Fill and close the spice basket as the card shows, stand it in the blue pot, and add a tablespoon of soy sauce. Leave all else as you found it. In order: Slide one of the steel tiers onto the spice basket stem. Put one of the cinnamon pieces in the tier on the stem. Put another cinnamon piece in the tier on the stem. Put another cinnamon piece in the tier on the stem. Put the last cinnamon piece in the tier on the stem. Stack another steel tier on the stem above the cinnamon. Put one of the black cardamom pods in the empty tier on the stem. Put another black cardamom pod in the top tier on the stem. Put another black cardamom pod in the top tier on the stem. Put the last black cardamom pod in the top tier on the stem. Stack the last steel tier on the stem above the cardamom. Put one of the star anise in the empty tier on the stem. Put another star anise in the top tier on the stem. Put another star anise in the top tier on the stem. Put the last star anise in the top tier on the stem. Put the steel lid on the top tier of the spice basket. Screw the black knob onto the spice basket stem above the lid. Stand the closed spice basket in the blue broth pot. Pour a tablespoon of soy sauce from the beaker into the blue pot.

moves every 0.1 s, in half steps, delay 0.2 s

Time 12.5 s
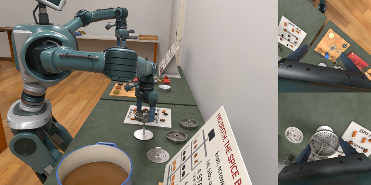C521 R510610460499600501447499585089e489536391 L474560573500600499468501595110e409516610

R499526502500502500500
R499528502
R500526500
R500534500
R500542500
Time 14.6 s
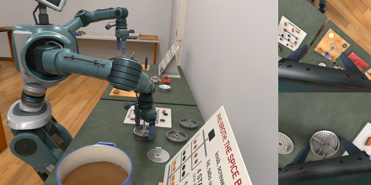C521 R510628461499600501448499586103e492542394 L474560573500600499468501595110e409517610

R495410517500504500460e497456501
R485424546500512500460
R475452570498520499460
R470486585498524499460
R467518588500526500460
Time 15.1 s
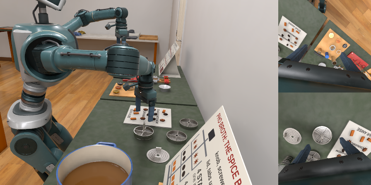C521 R508607467500600501453499588088e493533398 L474560573500600500468500595110e409516610

R468542584500524500460
R472558575500522500461e526524583
R476566566503518499500e518526575
R480558552503514499500e512530559
R487542536500510500500
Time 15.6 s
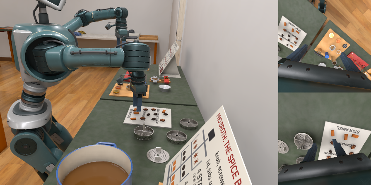C521 R500616488500600499474501596043e501537420 L474559573500600500468500595110e409516610

R493524521500506500500
R497512507
hold
hold
hold
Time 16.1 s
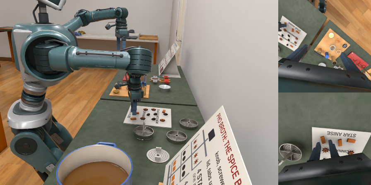C521 R497624495500600499480501598027e501541426 L474560573500600500468501595110e409516610

hold
R501516494
R500532489502498501500
R499536491
R500528496
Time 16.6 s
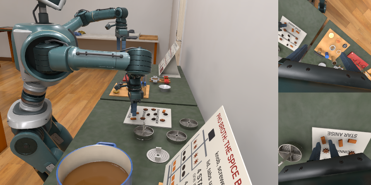C521 R497627494500600500479500598027e501543425 L474560573500600499468501595110e409516610

R500516500
R500506500
R500500500
R500500500500500500483
hold
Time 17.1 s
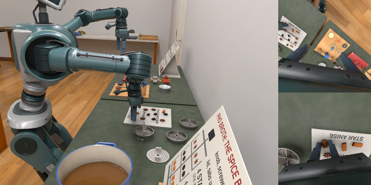C521 R497631493500600500479500598027e501545425 L474560573500600499468501595110e409516610

hold
hold
hold
hold
R501472498
R501442494500502500500
